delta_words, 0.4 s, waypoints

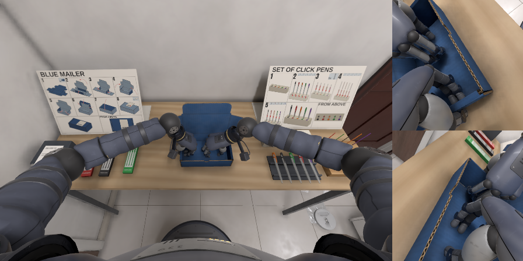R 77 655 342, 0 100 6, -100 0 0, 29, tips 15 22 124, 24 68 124, 6 65 124, -10 43 56, -22 42 51. L -60 649 345, -36 93 6, -93 -35 -8, 10, tips 16 -35 123, 23 -59 123, 6 -60 123, -10 -42 59, -21 -41 53. Base. Head 0 54. Camera 672, 0 81 59, 100 0 0

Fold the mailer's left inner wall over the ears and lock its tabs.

R right 3 down 20 near 2 tipaway 0 close 15t500510499i500497500m500501500r500500500l500500499 L down 2 away 2 tipaway 0 close 10t502474490i499511497m500510497r500500499l500500499 B500500500
